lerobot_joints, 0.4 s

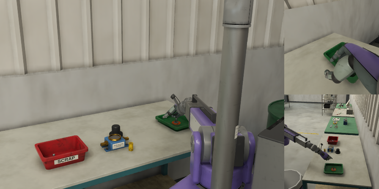R joints 47 81 160 40 -31 14, 673 -508 95, 70 27 -66, 36 -93 0, 14, tips 15 24 122, 15 70 123, 6 36 87, -8 31 79, -18 32 70. Torso joints 664. Camera -368 817 759, 65 -70 -31, -73 -68 1
{"j1.pos": 46.9, "j2.pos": 81.1, "j3.pos": 160.2, "j4.pos": 40.1, "j5.pos": -31.0, "j6.pos": 13.7, "grip.pos": 15, "thumb_x.pos": 15.1, "thumb_y.pos": 24.4, "thumb_z.pos": 121.7, "index_x.pos": 15.2, "index_y.pos": 70.3, "index_z.pos": 122.9, "middle_x.pos": 6.1, "middle_y.pos": 36.3, "middle_z.pos": 87.0, "ring_x.pos": -8.4, "ring_y.pos": 31.3, "ring_z.pos": 78.7, "little_x.pos": -17.7, "little_y.pos": 32.2, "little_z.pos": 70.4, "t1.pos": 664.5}

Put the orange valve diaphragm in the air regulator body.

{"j1.pos": 52.4, "j2.pos": 80.8, "j3.pos": 207.7, "j4.pos": 37.8, "j5.pos": -28.7, "j6.pos": 18.2, "grip.pos": 15, "thumb_x.pos": 15.2, "thumb_y.pos": 24.2, "thumb_z.pos": 121.7, "index_x.pos": 15.1, "index_y.pos": 70.1, "index_z.pos": 122.9, "middle_x.pos": 6.1, "middle_y.pos": 36.2, "middle_z.pos": 86.9, "ring_x.pos": -8.4, "ring_y.pos": 31.1, "ring_z.pos": 78.0, "little_x.pos": -17.4, "little_y.pos": 32.5, "little_z.pos": 71.2, "t1.pos": 664.5}
